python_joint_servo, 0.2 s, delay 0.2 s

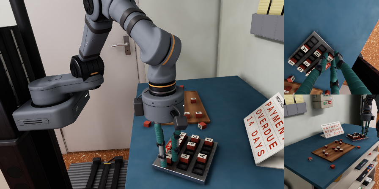R joints -13 62 36 90 -17 64 142, 480 -272 42, 0 0 -100, -48 -88 -1, 26. Torso joints 697. Base. Camera 457 -711 424, -6 92 -39, 100 2 -9
arm.servo_j([-0.224, 1.083, 0.630, 1.566, -0.293, 1.110, 2.473])
arm.gripper.move(0.026)
torso.move(0.697)
base.move(0.000, 0.000, 0.000)

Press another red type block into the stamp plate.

arm.servo_j([-0.230, 1.089, 0.654, 1.569, -0.283, 1.077, 2.484])
arm.gripper.move(0.000)
